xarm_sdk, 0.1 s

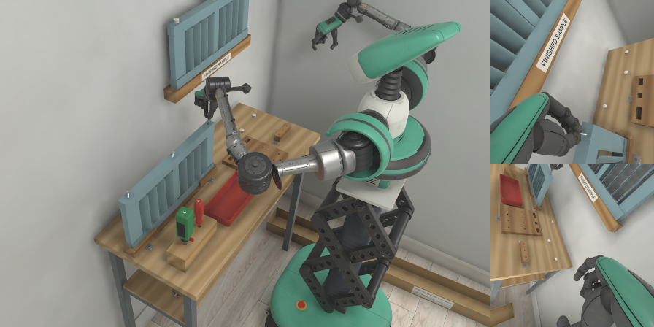R 401 -479 317, 0 0 -100, 70 71 0, 41, tips 16 9 116, 15 85 118, 6 43 74, -9 40 66, -21 39 59. L 560 155 288, 8 6 -99, -71 71 -1, 0, tips 15 -41 124, 23 -50 125, 6 -54 125, -10 -41 62, -22 -40 56. Base. Camera -174 1272 1291, 34 -65 -68, -86 -50 6
right.set_servo_cartesian([401.3, -479.0, 316.5, -180.0, 0.4, 135.6])
right.set_gripper_position(359)
right.move_thumb(15.5, 8.6, 116.3)
right.move_index(15.1, 84.9, 117.7)
right.move_middle(6.0, 43.4, 74.2)
right.move_ring(-9.4, 40.4, 65.6)
right.move_little(-21.4, 38.8, 59.1)
left.set_servo_cartesian([560.3, 154.7, 288.3, -179.2, 5.9, -135.1])
left.set_gripper_position(0)
left.move_thumb(14.9, -41.3, 124.1)
left.move_index(23.5, -50.1, 125.1)
left.move_middle(6.3, -54.3, 124.9)
left.move_ring(-10.1, -40.7, 62.1)
left.move_little(-21.7, -40.1, 56.4)
base.move(0.0, 0.0, 0.0)

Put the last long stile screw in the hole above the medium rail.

right.set_servo_cartesian([401.2, -479.2, 316.5, -180.0, 0.4, 135.6])
right.set_gripper_position(357)
right.move_middle(6.0, 43.4, 74.3)
right.move_ring(-9.5, 40.5, 65.6)
right.move_little(-21.3, 38.8, 59.2)
left.set_servo_cartesian([561.6, 153.4, 286.7, -179.3, 8.0, -135.0])
left.move_thumb(15.4, -43.7, 122.6)
left.move_index(23.0, -49.0, 124.5)
left.move_middle(6.3, -53.2, 124.3)
left.move_ring(-10.2, -40.7, 61.8)
left.move_little(-20.5, -39.8, 57.0)
base.move(0.0, 0.1, 0.0)
